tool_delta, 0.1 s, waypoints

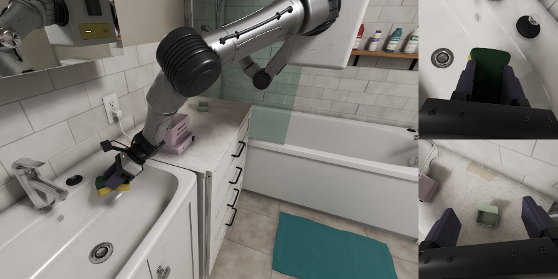R -29 176 1201, -71 65 -28, -30 9 95, 94. L -307 445 485, -72 60 -34, -42 0 91, 38. Base. Camera 1306, 1 52 86, 100 -1 0

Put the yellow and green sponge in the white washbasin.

R500500500500499500500 L460435564499500501498 B500500500
